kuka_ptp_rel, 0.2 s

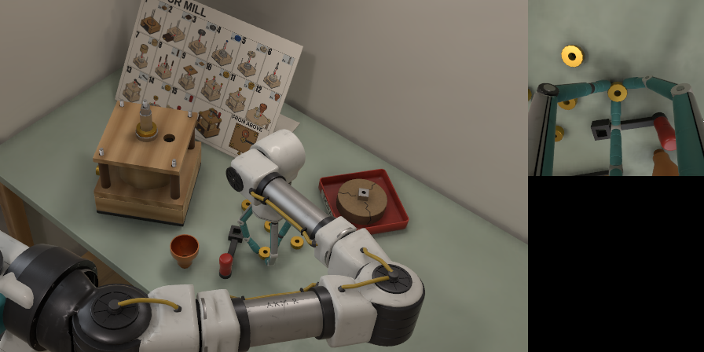R joints 91 51 -96 120 82 -83 -89, 537 -191 17, 0 0 -100, -93 37 0, 22, tips 0 -15 198, 16 8 199, -16 9 199. Torso joints 263. Camera -316 -581 1272, 61 29 -74, 50 -86 7

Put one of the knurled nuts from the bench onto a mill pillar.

PTP_REL {A1 2.65, A2 -1.04, A3 1.53, A4 1.09, A5 3.03, A6 -2.39, A7 -6.35}
GRIP(7.0)
